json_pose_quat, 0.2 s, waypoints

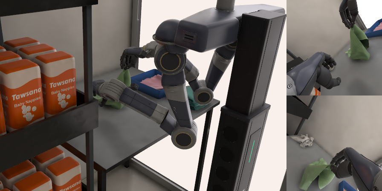R 483 36 1010, 39 8 -92, 90 19 40, 0, tips 17 44 121, 22 57 126, 4 56 125, -13 51 122, -27 54 109. L 425 235 931, 44 -15 -88, -84 27 -47, 43, tips 15 -18 124, 21 -76 125, 4 -76 126, -13 -76 122, -28 -78 110. Base. Camera -556 1014 1560, 61 -66 -44, -71 -70 6
{"right": {"position": [0.483, 0.036, 1.010], "rotation": [0.130, 0.618, 0.759, 0.158], "gripper": 0.000, "thumb": [0.017, 0.044, 0.121], "index": [0.022, 0.057, 0.126], "middle": [0.004, 0.056, 0.125], "ring": [-0.013, 0.051, 0.122], "little": [-0.027, 0.054, 0.109]}, "left": {"position": [0.425, 0.235, 0.931], "rotation": [0.141, -0.570, 0.786, -0.196], "gripper": 0.043, "thumb": [0.015, -0.018, 0.124], "index": [0.021, -0.076, 0.125], "middle": [0.004, -0.076, 0.126], "ring": [-0.013, -0.076, 0.122], "little": [-0.028, -0.078, 0.110]}, "base": [0.000, 0.000, 0.000]}

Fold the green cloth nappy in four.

{"right": {"position": [0.460, 0.034, 0.992], "rotation": [0.114, 0.610, 0.770, 0.146], "thumb": [0.018, 0.058, 0.115], "index": [0.021, 0.044, 0.121], "middle": [0.004, 0.051, 0.123]}, "left": {"position": [0.425, 0.236, 0.931], "index": [0.021, -0.075, 0.125]}}
